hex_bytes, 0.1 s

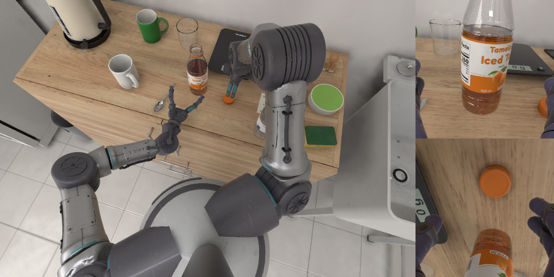R 83 581 408, -2 98 18, -33 16 -93, 62, tips 0 -37 96, 8 36 97, -8 36 97. L -65 571 368, 31 0 95, 95 -1 -31, 83, tips 0 50 96, 8 -50 97, -8 -49 97. Camera 678, 0 93 36, 100 0 0

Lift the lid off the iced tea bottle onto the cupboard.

8097EB78C8637C4802292800800800800800800800800800800800800800800800000800800800800800800800800800
